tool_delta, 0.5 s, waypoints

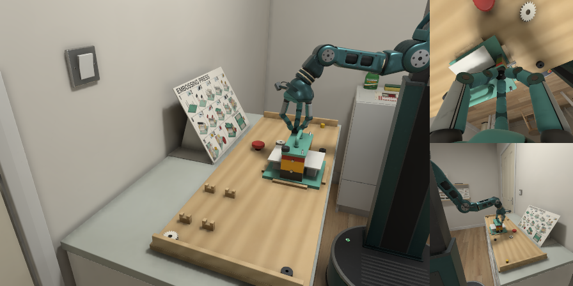R 271 383 967, 1 100 0, 99 -1 13, 15, tips 0 -16 152, 14 8 153, -14 8 153. Base. Camera 528, 0 42 91, 100 1 0

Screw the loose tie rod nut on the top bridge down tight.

R501499496501501415499t500500501i500500500m500500500
